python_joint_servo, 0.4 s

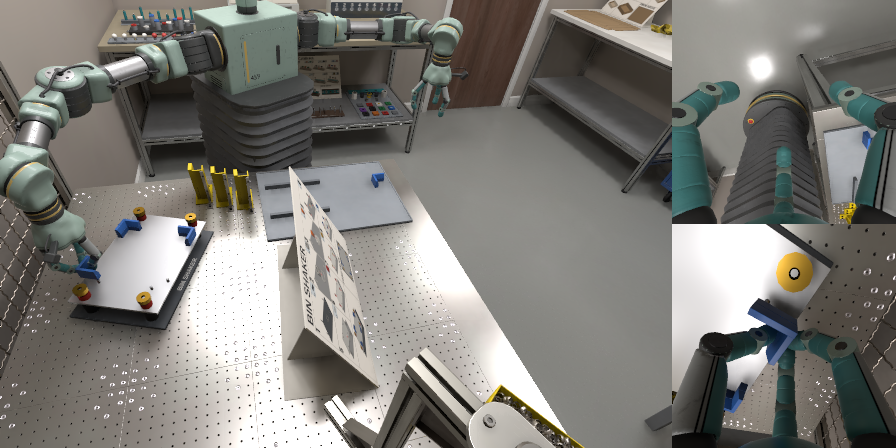R joints 109 79 -122 54 -103 95 -96, 384 -712 90, 6 4 -100, -77 -64 -7, 7, tips 0 -16 146, 6 7 143, -7 7 143. L joints 88 63 -74 93 -138 130 -31, 487 424 179, 0 1 -100, 97 -23 0, 94, tips 0 55 146, 47 -27 147, -47 -27 147. Torso joints 327. Base. Camera 1139 -701 767, -50 53 -69, 69 73 6
right.servo_j([1.897, 1.379, -2.134, 0.938, -1.804, 1.650, -1.674])
right.gripper.move(0.007)
right.move_thumb(0.000, -0.016, 0.146)
right.move_index(0.006, 0.007, 0.143)
right.move_middle(-0.007, 0.007, 0.143)
left.servo_j([1.528, 1.100, -1.293, 1.616, -2.413, 2.274, -0.544])
left.gripper.move(0.094)
left.move_thumb(0.000, 0.055, 0.146)
left.move_index(0.047, -0.027, 0.147)
left.move_middle(-0.047, -0.027, 0.147)
torso.move(0.327)
base.move(0.000, 0.000, 0.000)

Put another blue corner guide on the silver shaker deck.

right.servo_j([1.859, 1.380, -2.124, 0.932, -1.762, 1.611, -1.669])
right.gripper.move(0.000)
right.move_thumb(0.000, -0.004, 0.140)
right.move_index(-0.001, -0.001, 0.138)
right.move_middle(0.000, -0.001, 0.138)
left.gripper.move(0.093)
left.move_index(0.048, -0.028, 0.147)
left.move_middle(-0.047, -0.027, 0.146)
base.move(0.000, 0.000, 0.001)
